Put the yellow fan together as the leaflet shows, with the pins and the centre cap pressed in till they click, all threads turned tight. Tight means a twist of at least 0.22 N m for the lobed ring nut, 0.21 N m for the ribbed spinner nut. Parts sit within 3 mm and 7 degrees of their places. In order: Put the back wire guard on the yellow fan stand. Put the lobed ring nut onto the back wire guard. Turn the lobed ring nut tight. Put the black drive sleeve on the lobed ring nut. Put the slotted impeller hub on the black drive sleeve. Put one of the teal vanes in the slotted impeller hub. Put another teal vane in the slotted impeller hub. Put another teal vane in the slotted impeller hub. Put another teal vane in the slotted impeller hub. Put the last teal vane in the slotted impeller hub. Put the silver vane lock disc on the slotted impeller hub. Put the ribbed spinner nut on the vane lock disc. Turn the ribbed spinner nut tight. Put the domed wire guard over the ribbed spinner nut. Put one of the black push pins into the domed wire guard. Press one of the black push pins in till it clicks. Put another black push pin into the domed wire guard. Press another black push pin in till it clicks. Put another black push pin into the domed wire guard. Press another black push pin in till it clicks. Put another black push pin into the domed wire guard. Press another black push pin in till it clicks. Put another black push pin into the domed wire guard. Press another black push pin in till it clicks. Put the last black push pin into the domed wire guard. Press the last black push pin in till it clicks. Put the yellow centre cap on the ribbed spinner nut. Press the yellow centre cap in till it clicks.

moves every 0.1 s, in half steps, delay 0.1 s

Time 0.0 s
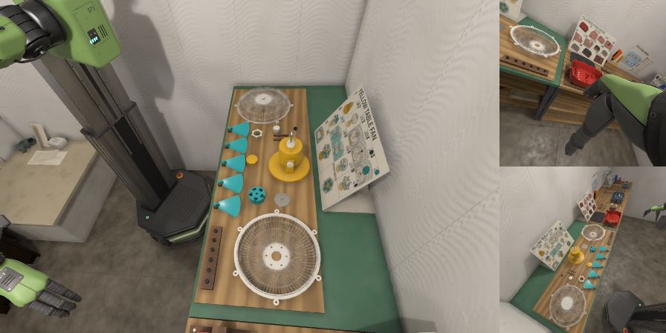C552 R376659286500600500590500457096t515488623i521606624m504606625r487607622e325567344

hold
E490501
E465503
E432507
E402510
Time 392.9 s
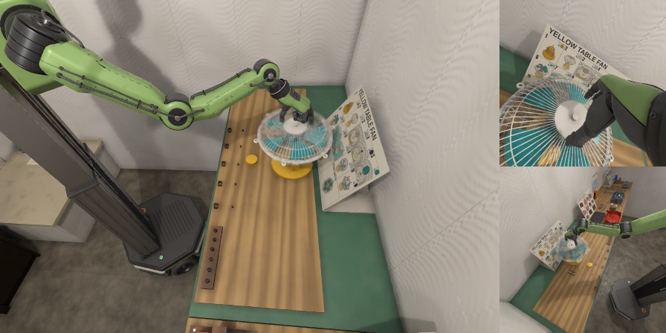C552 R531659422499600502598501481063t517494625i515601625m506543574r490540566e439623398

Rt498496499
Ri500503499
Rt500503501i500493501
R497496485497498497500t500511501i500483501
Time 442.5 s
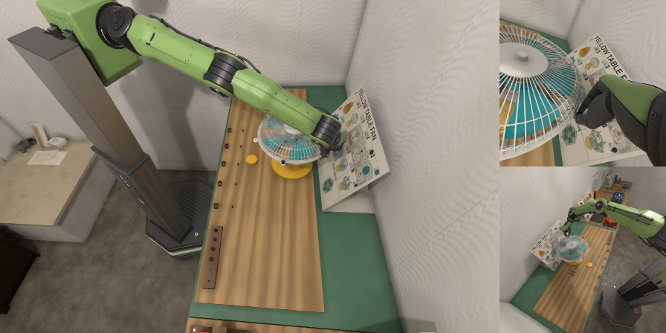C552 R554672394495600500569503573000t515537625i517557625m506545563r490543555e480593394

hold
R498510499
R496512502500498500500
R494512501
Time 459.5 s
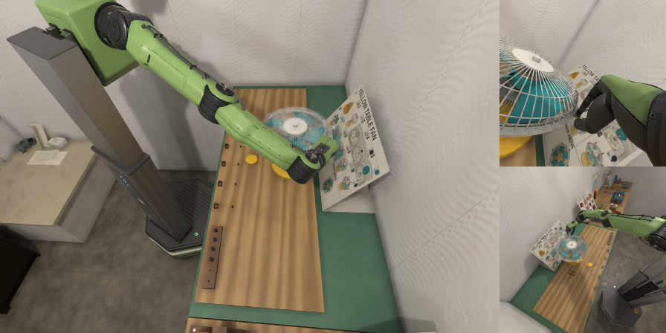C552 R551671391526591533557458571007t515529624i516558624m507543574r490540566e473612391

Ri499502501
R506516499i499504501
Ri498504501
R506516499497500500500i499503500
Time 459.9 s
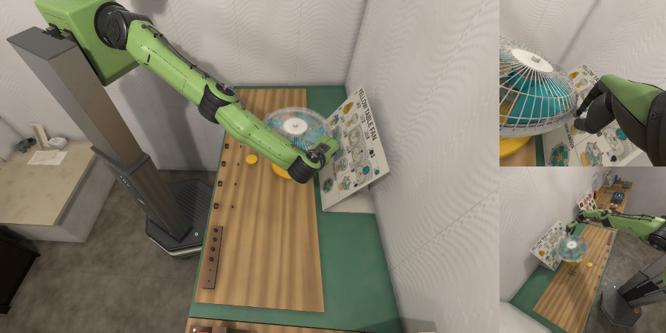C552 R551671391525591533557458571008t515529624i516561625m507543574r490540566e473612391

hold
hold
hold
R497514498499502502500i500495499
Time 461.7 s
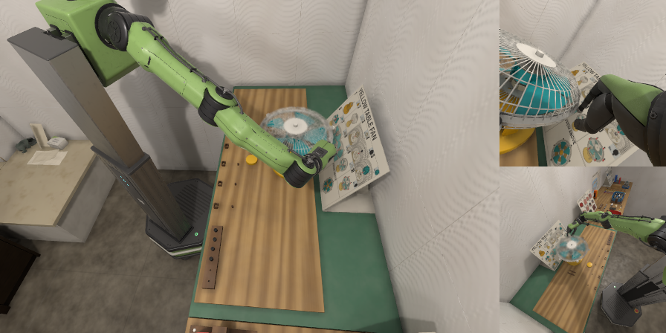C552 R550674390528590533557457570014t515529624i514573626m506543574r490540566e472615391

Ri505470491
R498530493i505469491
R499520494i505468490
R504510495495500506500i505467490
R504502495496498505500
R503494492498496503500i505473490
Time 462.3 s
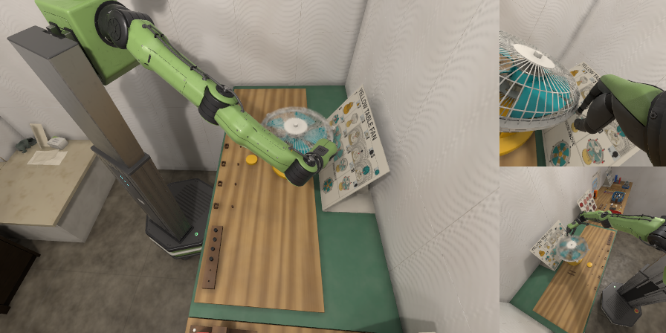C552 R551673391527591532557458570011t515529624i515566626m506543574r490540566e472613391

R500486493498496503500
R499480494498496503500i503485492
R498476499499496502500i501494496
R496478502500496500500i498513505
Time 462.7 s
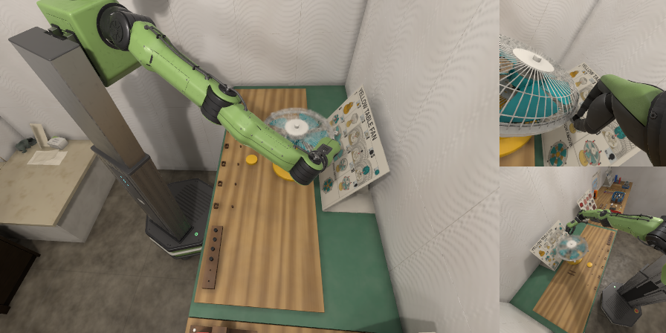C552 R552671390525591532556459572001t515528624i518546620m506543574r490540566e473611391

R499488502i496521509
R502498504i496521507
hold
R499500502i499506501
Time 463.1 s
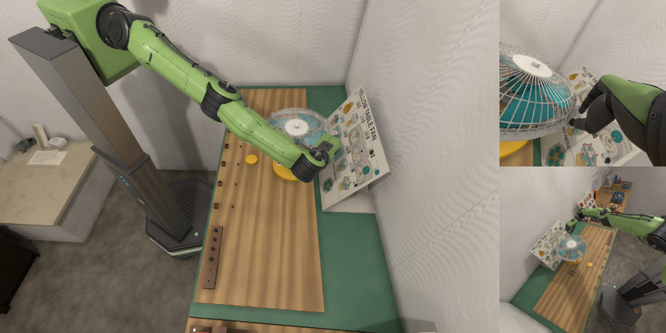C552 R552668390524591533555459573007t515529624i516559624m506543575r490540566e474610391

R497498498
hold
B505500496
B517500485
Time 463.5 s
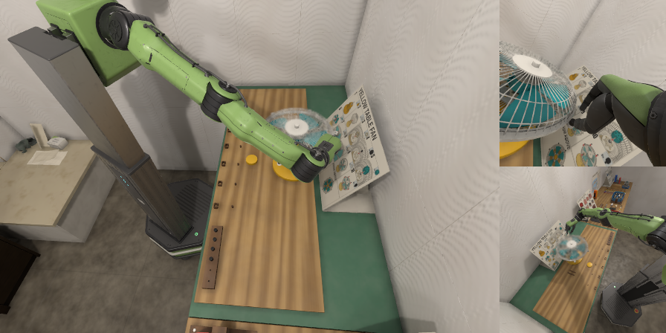C552 R552668390524591533555459573010t515529624i515564625m506543575r490540566e474610391

B532499470
R504502505 B541498461
B541499462
B530499474
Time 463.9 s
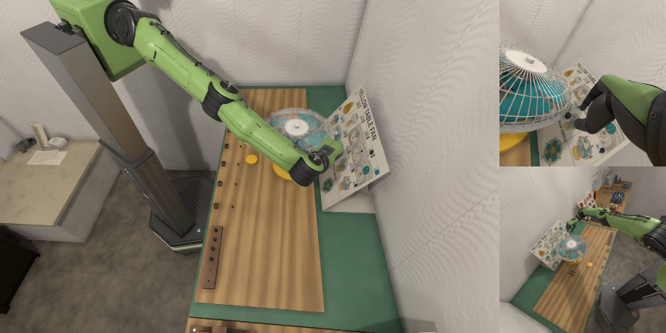C552 R553668384527591531560459569010t515529624i515564625m506543575r490540566e476610392

B513500487
R494498494 B501500488
B498500476
R493498496 B499500458
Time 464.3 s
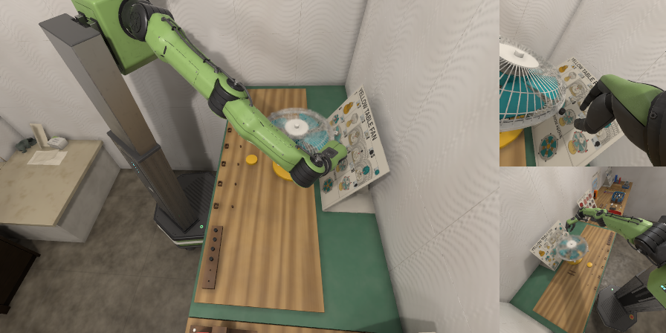C552 R555668381528591529564460565010t515529624i515564625m506543575r490540566e477610392

R498500499 B500500444
B500500435
R499500497 B500500431
B500500432
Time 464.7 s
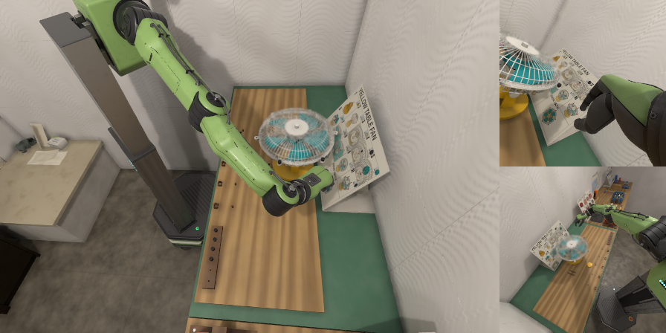C552 R539668355532591525573460555010t515529624i515564625m506543575r490540566e464610378

B500500437
B500500446
R503500505 B500500460
B500500477
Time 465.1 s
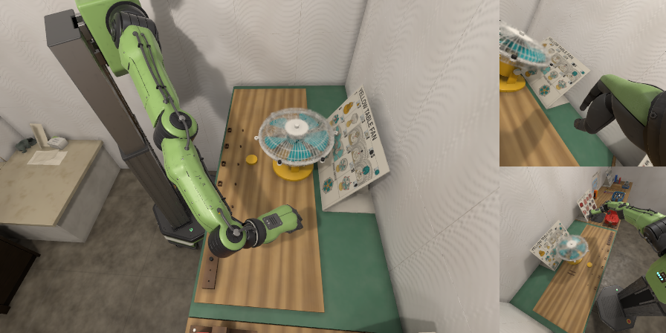C552 R517668328536591519581459541010t515529624i515564625m506543575r490540566e446610363

R504500503
R503500504
hold
hold
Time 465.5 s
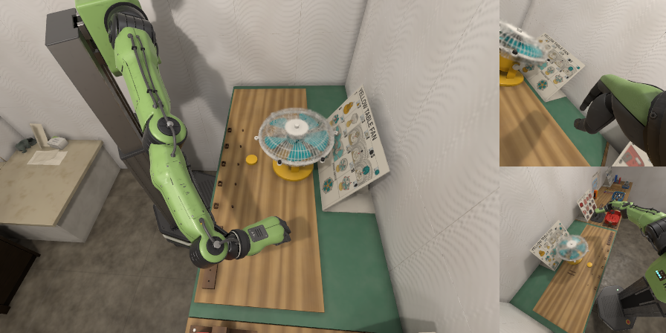C552 R509668321537591517584459537010t515529624i515564625m506543575r490540566e442610360

hold
hold
R488512501498498502500t500499500i500501500
R474524499497498506500
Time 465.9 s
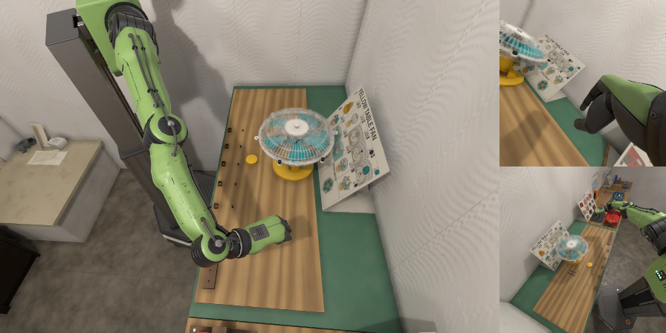C552 R510668321537591517584459537010t515529624i515564625m506543575r490540566e442610360

R454540498497496510500
R438550499495494511500
R426556497495494511500
R422558499494494513500
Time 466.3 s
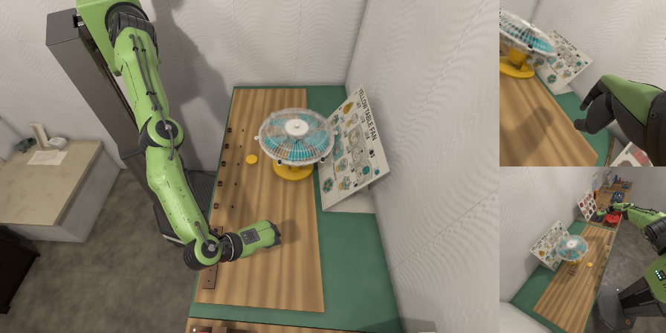C552 R501676321531594515585465540011t515528624i515565625m506543575r490540566e438613360

R422558499494494513500
R419558500495496511500
R419556500497498512500
R417556500495498511500
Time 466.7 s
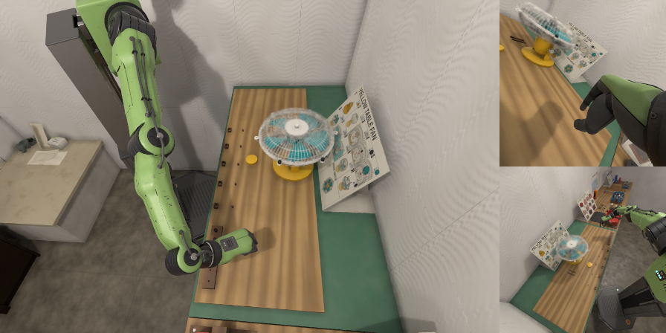C552 R483689320522597513586474545011t515528624i515565625m506543575r490540566e431617359

R417554500495498509500
R417552502495500509500
R423548503495500509500
R431544504495500507500
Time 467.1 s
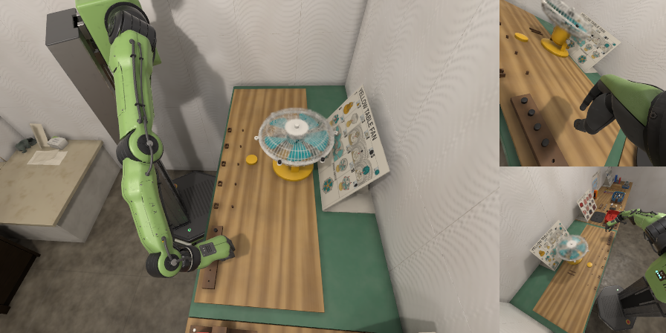C552 R468699320516598510587481546011t515528624i515565625m506543575r490540566e422620359

R447532504495500505500
R466520502
R486508500
hold
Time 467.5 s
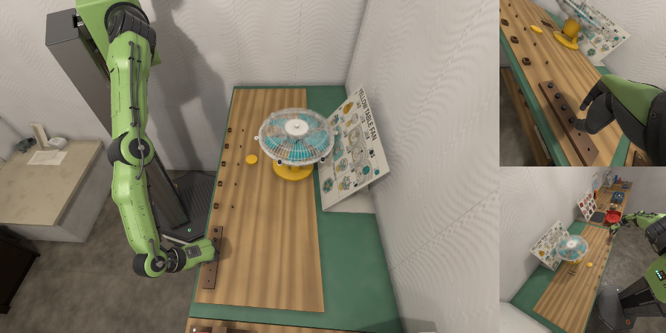C552 R454707320511599506588487547011t515528624i515565625m506543575r490540566e416622359

hold
R502510502500506502500
R504520502500512502500
R502526504500514500500
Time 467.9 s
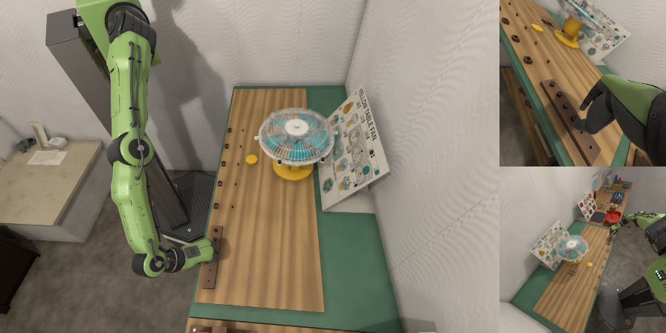C552 R453709320511599506588488545011t515528624i515565625m506543575r490540566e415623360

R502524504500512500500
R502522502500512500500
R500516500500510500500
R500508500
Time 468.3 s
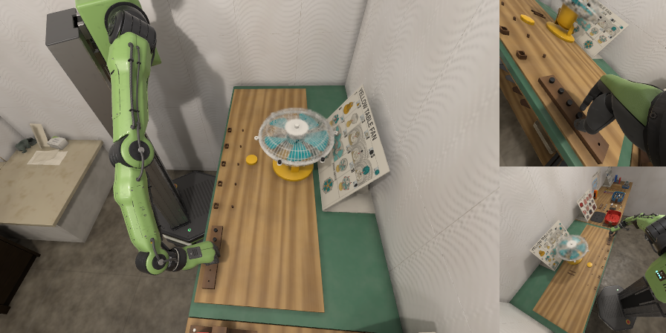C552 R454714321511599505592488537011t515528624i515565625m506543575r490540566e414626361

hold
R502504500500500500500
hold
Rt500503500i500497500
Rt500504500i500496500
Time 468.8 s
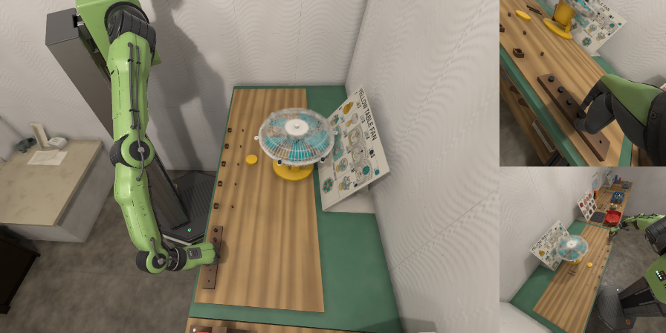C552 R453715320511599504593489534010t515529624i515565625m506543575r490540566e414626361

Ri500496500
R502504502t500504500i500495500
Rt500504500i499500500
Rt500505500i500501500
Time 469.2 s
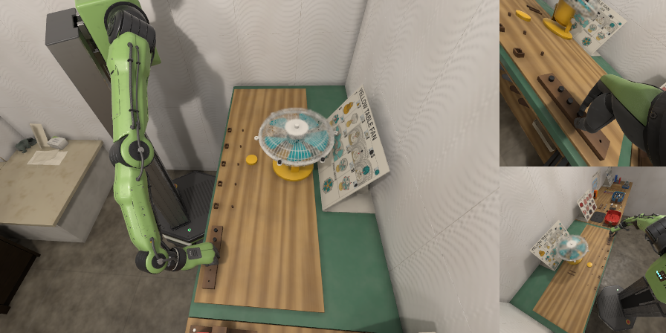C552 R453715320511599504593489534007t515530624i515562626m506543575r490540566e414626361

Rt500506500
Rt500506500
Rt500507499
Rt500508499
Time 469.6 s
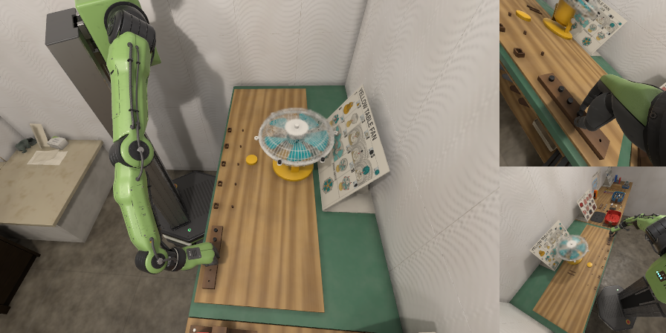C552 R453714320510599504593489534006t515532625i515564626m506543575r490540566e414626361

Rt500508499
hold
Rt500509499
Rt500507498i501495499
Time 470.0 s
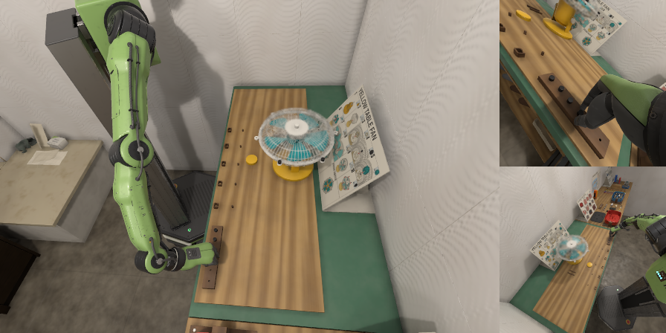C552 R453714320510599504593489534005t516533626i515564626m506543575r490540566e414626361

Rt500513496i501490497m500500498r500500499
Rt501518493i502484495m500500497r500500497
Rt501520492i503482493
Rt501517494m500500497r500500497
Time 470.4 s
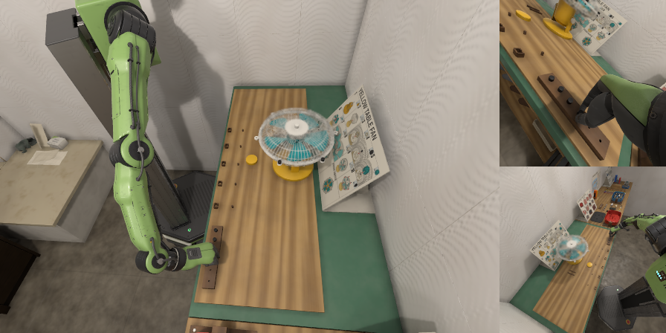C552 R453715320510599504593489534000t516538625i516562625m506543574r490540565e414626361

Ri503483494m500500497r500500497
Rm500500497
R502502502m500500497r500500497
R502496502500496500500
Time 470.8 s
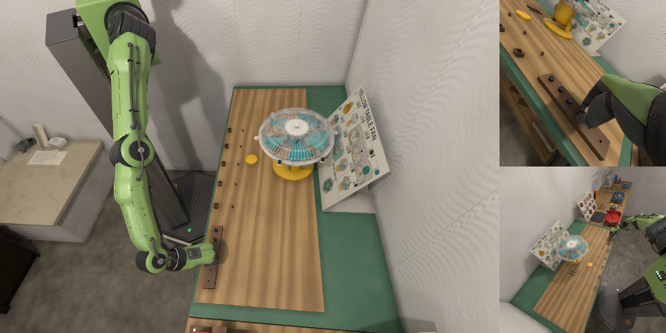C552 R453715320511599504593489534000t515539624i516561625m506544570r490540561e414626361

R502486502500490500500t502516493m500500497r500501497
R502476500500486500500
R502472502500484498500m500500497r500501498
R500476502500486498500
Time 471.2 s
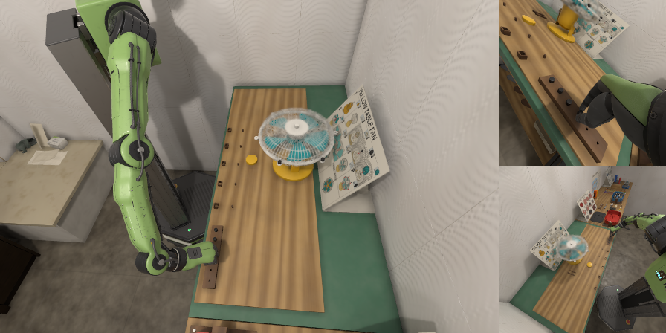C552 R454712320510599505591489540000t515539624i516561625m506544567r490541558e415624360

R500480500500490500500t502516494m500500497r500501499
R500488500500494500500
hold
Rm500501499r500501499
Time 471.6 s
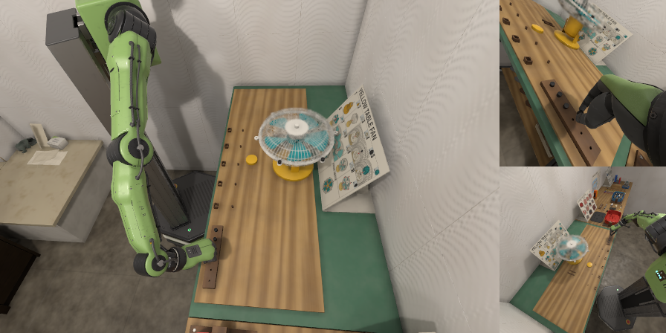C552 R454708320510599506587488547000t515539624i516561625m506544563r490542557e416622359

hold
R500498502
R500488500502496502500
R500478500504492502500
R500466500503488504500
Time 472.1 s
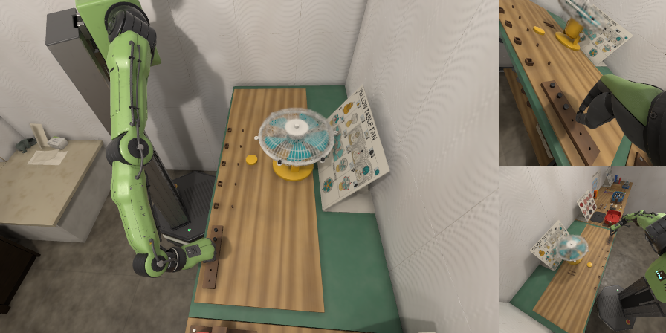C552 R454706320510599507586488549000t516539624i516561625m506545562r490543556e416621359

R500458498505486505500
R502462500505488505500
R502474500504492502500
R500488502
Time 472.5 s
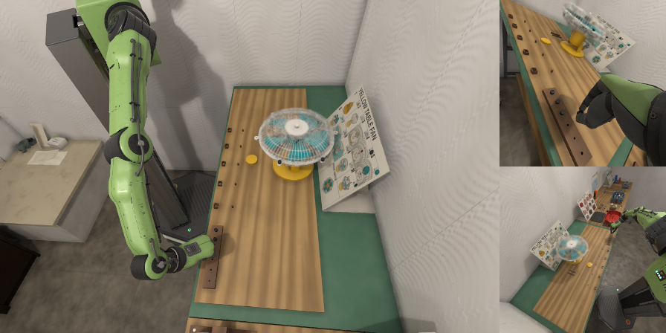C552 R454699320506599511582489556000t516539624i516561625m506545562r490543556e418617357

R500496500500498500500
hold
hold
B500500499
B500500490
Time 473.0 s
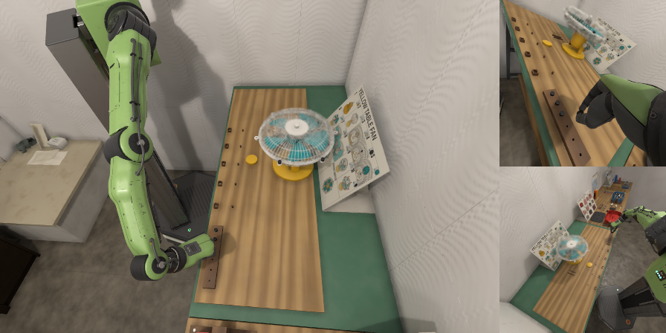C552 R454698320506599511582489557000t516539624i516561625m506545562r490543556e418616357

B500500474
R496500500 B500500455
B500500442
R494500500 B500500435
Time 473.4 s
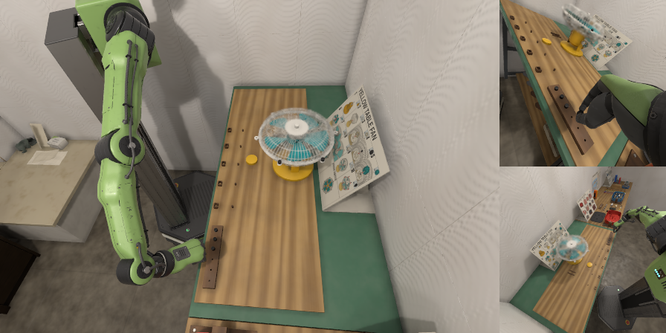C552 R447698317506599510584489553000t516539624i516561625m506545562r490543556e411616354

R496500500t503516495 B500500435
B500500443
B500500455
R504498501 B500500472
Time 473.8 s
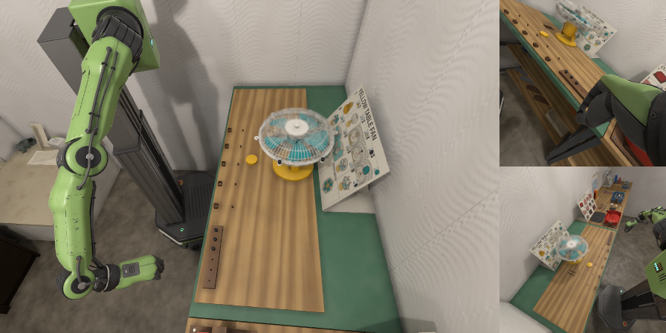C552 R414698306508599509593489534000t516539624i516561625m506545562r490543556e389616350

hold
R506500501
R504500501
hold
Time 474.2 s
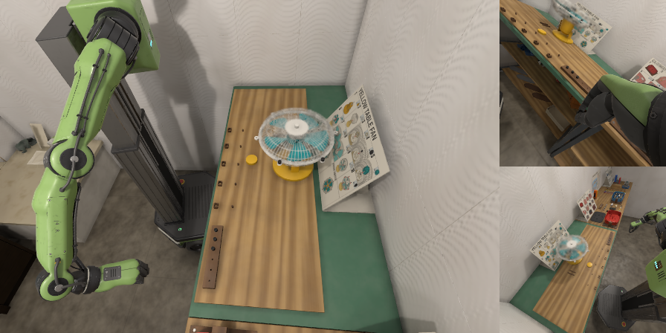C552 R406698304509599509595489530000t517539625i516561625m506545562r490543556e383616349

hold
R509502515504494499500
R522506532508488499500
R539512554512482498500
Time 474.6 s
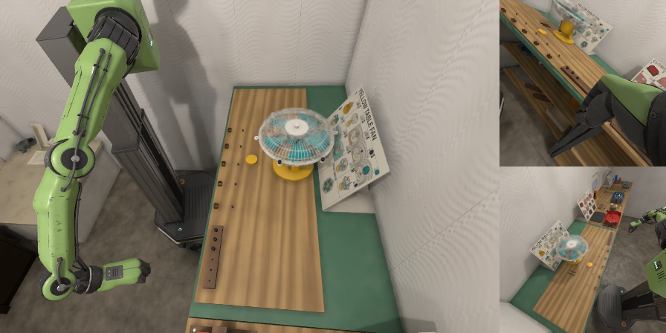C552 R407698305509599510594489531000t517539625i516561625m506545562r490543556e384615349

R550514572516476497500
R557514585516474497500
R562514590514472497500
R560512593512474498500
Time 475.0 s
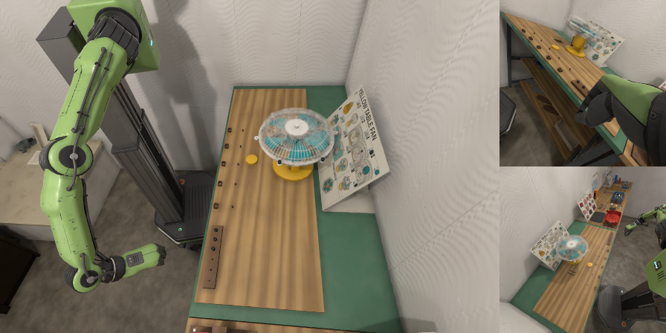C552 R416701317508598520589484543000t517539625i516561625m506545562r490543556e385611347

R560510595509476496500
R560508595507478495500
R558506593505480495500t500516494
R558506595501480494500
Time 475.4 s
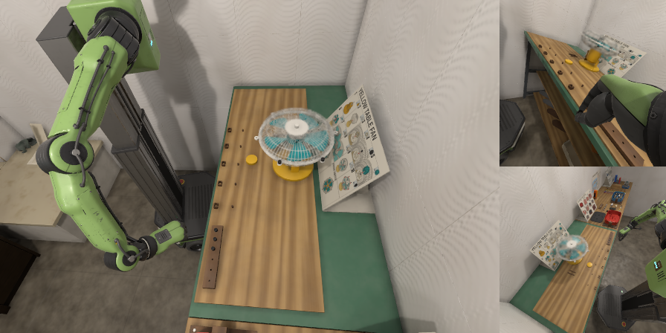C552 R430704340506595529578478558000t517539625i516561625m506545562r490543556e389607345

R558506595497482493500
R558502595494484491500
R558500595492486489500
R556500595488490488500
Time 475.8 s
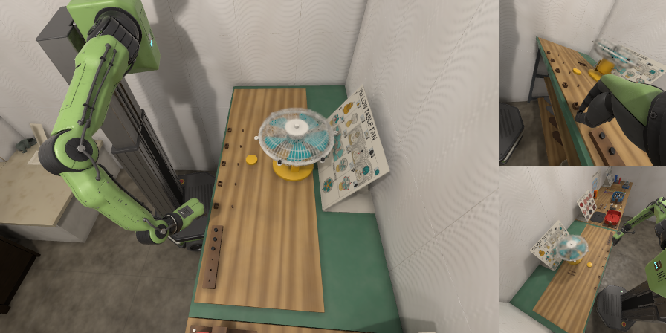C552 R442705361506596529568475569000t516539625i516561625m506545562r490543556e394603344

R556498593485494486500
R551498586483500485500
R545496577483506485500
R539494568483512485500
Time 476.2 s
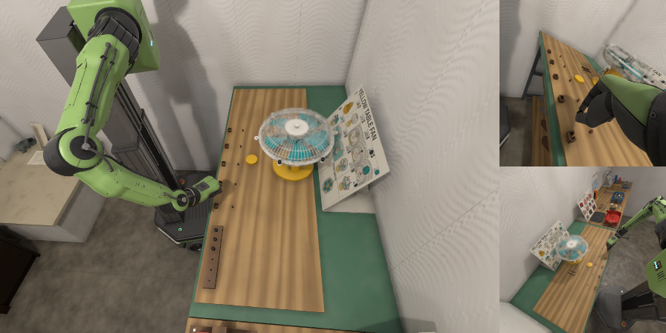C552 R454705380514597519562477575000t516539625i516561625m506545562r490543556e397603344

R536488562483516487500
R533484559486520488500
R531480555488524488500
R530474553490526490500
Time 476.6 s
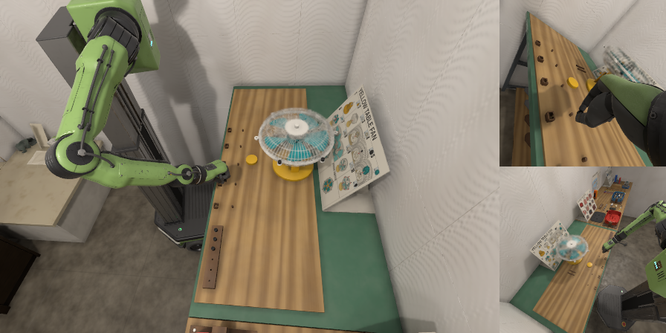C552 R461703392524597506567479571000t516539625i516561625m506545562r490543556e391610346

R530468551492530489500
R532464551496532491500
R532460549499534492500
R534456549503536495500
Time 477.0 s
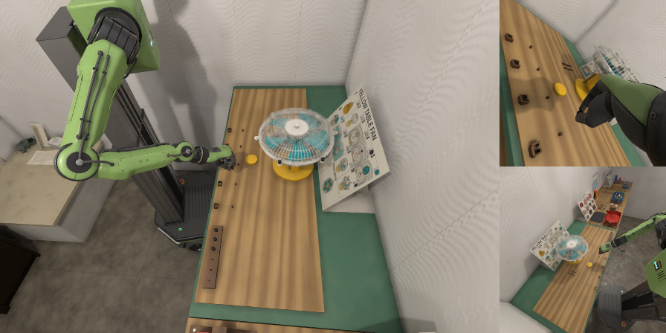C552 R468697403531595494579478558000t516539625i516561625m506545562r490543556e381624354

R535454548507536497500
R538452552510534498500
R541450555512532500500
R548446560514530501500
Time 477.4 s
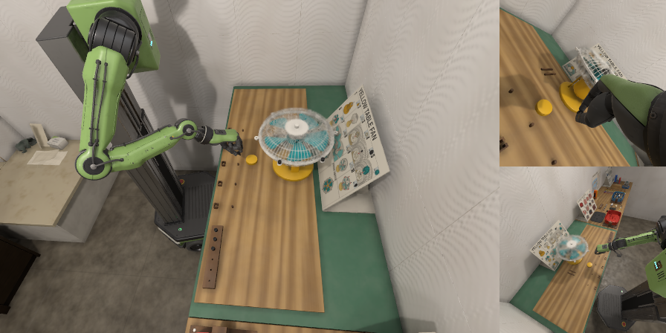C552 R475687413532594489590473534000t516539625i516561625m506545562r490543556e377645372

R553442565517526505500
R556442569518518509500
R558442571517510513500
R562444568511502516500
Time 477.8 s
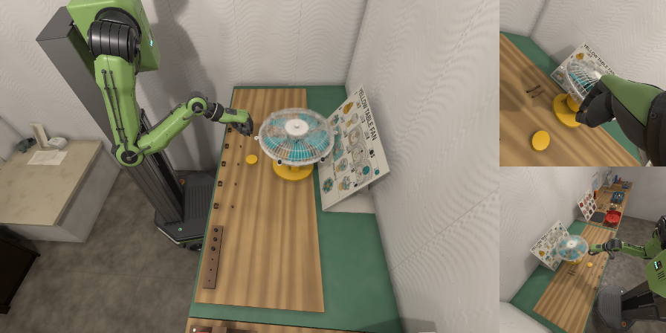C552 R486675426528596494595473512000t516539625i516561625m506545562r490543556e389665402

R567446567508494521500
R575448563502488524500
R576452559497482525500
R566466551495480525500t502515494i502482494
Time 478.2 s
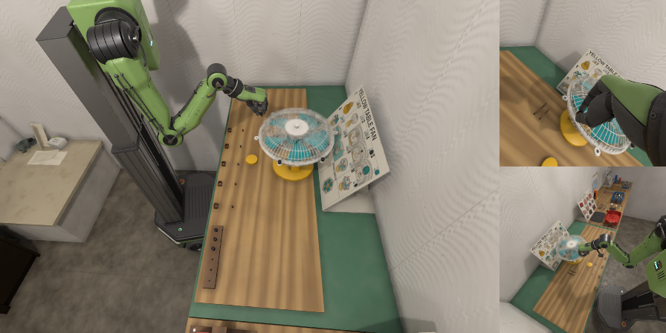C552 R501662443513599501598487512000t516539625i516561625m506545562r490543556e419667426

R553484543494480521500
R531510527497486515500
R512530512499494506500
R503536504
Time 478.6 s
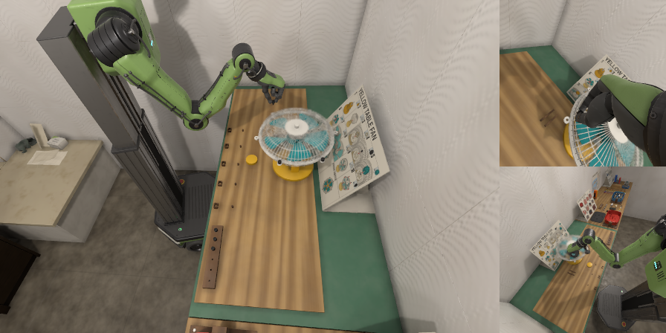C552 R511658451498600497597502525000t516539624i515561625m506545562r490543556e439660436

R500532500500500500500
R500518500
hold
hold
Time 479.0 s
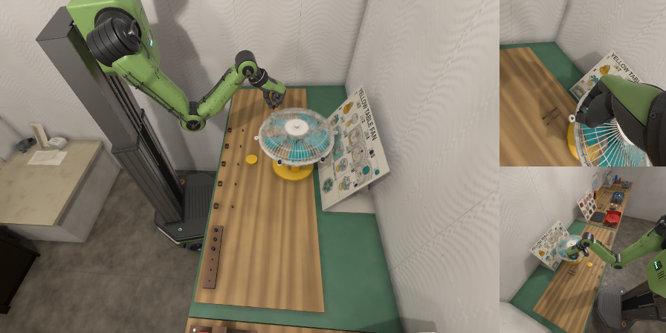C552 R512665452496600497596504526000t516539624i515561625m506545562r490543556e435661436

hold
R494508501502500498500
R490516502501500496500
R494518501501500496500
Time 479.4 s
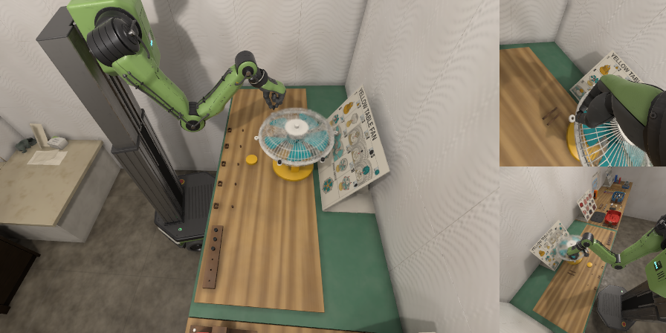C552 R512666452497600497597504526000t516539624i515561625m506545562r490543556e434662436

R500514500
R502508500
hold
hold
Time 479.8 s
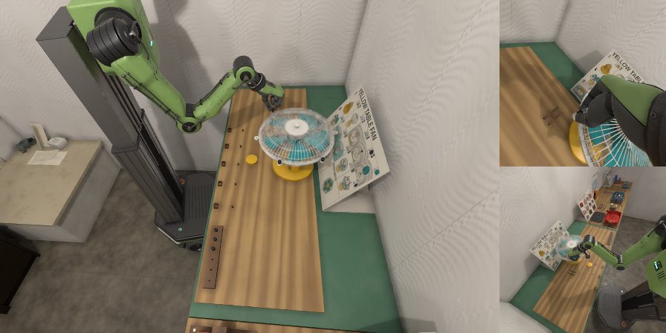C552 R511669452499600498597502526000t516539624i515561625m506545562r490543556e431663436

hold
R502504500
R504508499
R502510500
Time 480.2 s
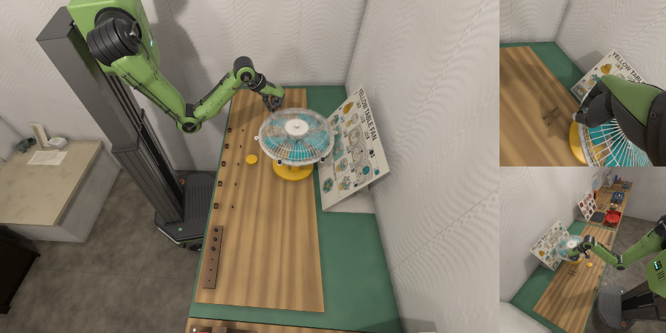C552 R511670452499600498597502526000t516539624i515561625m506545562r490543556e431663436

R500508500
hold
R500504500t500516494i503483493
hold
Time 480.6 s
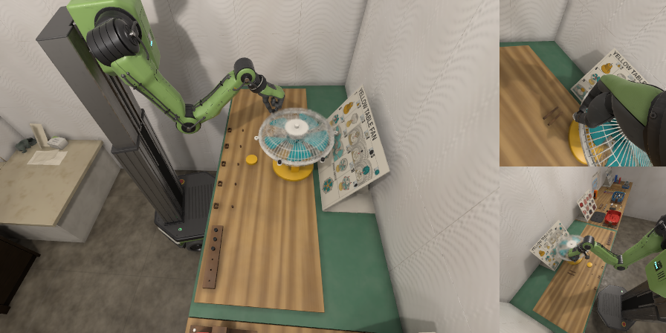C552 R512671452499600498597502526000t517539624i515561625m506545562r490543556e431663435

hold
R500506498t501520492i503481492
R498508498t503526488i505475489
R498510500t503527488i505474489
